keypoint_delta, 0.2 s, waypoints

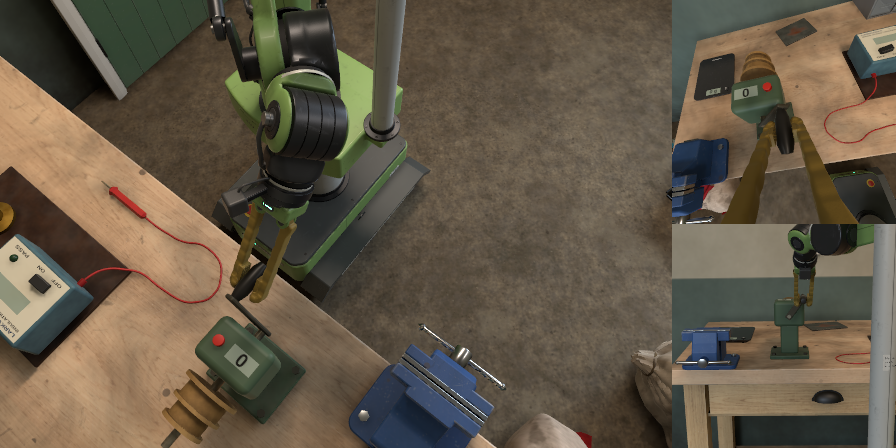R -142 700 217, -37 79 -49, -79 2 62, 20. Camera 1751, -3 92 40, 100 3 0

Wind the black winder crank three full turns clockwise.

R480542516482499513513498489
